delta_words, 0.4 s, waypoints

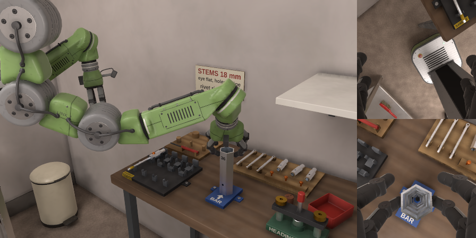R 132 441 848, 11 82 56, 98 0 -19, 56, tips 18 -36 147, 18 36 147, -18 26 147, -18 -26 146. L -313 388 1097, 9 99 -5, 23 -7 -97, 126, tips 18 74 147, 18 -74 147, -18 -74 147, -18 74 147. Base. Camera 603, -1 37 93, 100 4 0

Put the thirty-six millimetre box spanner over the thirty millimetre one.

R up 1 tipaway 0 open 26t500487500i500513500m500516502r500484502 L away 1 tipaway 0 B499500500
